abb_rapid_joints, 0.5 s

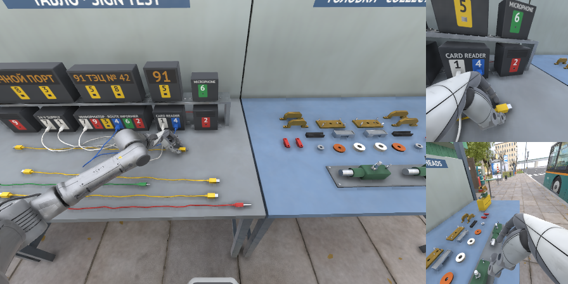R joints -24 64 23 132 23 -86 123, 447 -639 1046, 64 0 -77, 0 -100 0, 14, tips 16 29 122, 18 73 123, 7 47 80, -11 43 71. L joints 30 45 -44 102 47 -38 63, 672 151 839, -2 -65 -76, -100 2 0, 14, tips 15 -29 135, 16 -72 135, 6 -47 81, -11 -44 71. Torso joints 734. Base. Head 0 46. Camera 134 -2 1434, 69 0 -72, 0 -100 0
T_ROB_R: MoveAbsJ [-23.6,63.8,23.0,132.4,22.6,-85.5,122.9], vmax, fine, tool0;
T_ROB_R: g_MoveTo 14.5;
T_ROB_R: Set_thumb [16.1,29.2,122.4];
T_ROB_R: Set_index [17.7,73.1,123.3];
T_ROB_R: Set_middle [6.6,46.6,80.0];
T_ROB_R: Set_ring [-10.6,43.4,71.2];
T_ROB_L: MoveAbsJ [29.8,45.3,-44.0,101.5,46.5,-38.3,62.5], vmax, fine, tool0;
T_ROB_L: g_MoveTo 14.3;
T_ROB_L: Set_thumb [15.0,-29.2,134.5];
T_ROB_L: Set_index [16.3,-72.3,135.1];
T_ROB_L: Set_middle [6.4,-47.1,80.7];
T_ROB_L: Set_ring [-10.6,-43.9,71.2];
Set_torso [734.0];
Set_base [0.0,0.0,0.0];
Set_head [-0.1,45.9];

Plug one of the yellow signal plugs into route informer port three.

T_ROB_R: MoveAbsJ [-23.3,64.0,22.7,132.2,22.6,-85.6,123.0], vmax, fine, tool0;
T_ROB_R: g_MoveTo 14.2;
T_ROB_R: Set_thumb [16.4,29.2,122.4];
T_ROB_R: Set_index [17.7,72.9,123.2];
T_ROB_R: Set_middle [6.6,46.8,80.2];
T_ROB_R: Set_ring [-10.7,43.9,70.7];
T_ROB_L: MoveAbsJ [29.4,44.1,-44.1,100.3,45.3,-37.9,62.7], vmax, fine, tool0;
T_ROB_L: g_MoveTo 0.0;
T_ROB_L: Set_thumb [16.2,-36.0,134.3];
T_ROB_L: Set_index [16.3,-68.3,135.1];
T_ROB_L: Set_middle [6.2,-47.0,80.6];
T_ROB_L: Set_ring [-10.6,-43.9,71.3];
Set_base [0.1,-0.1,0.0];
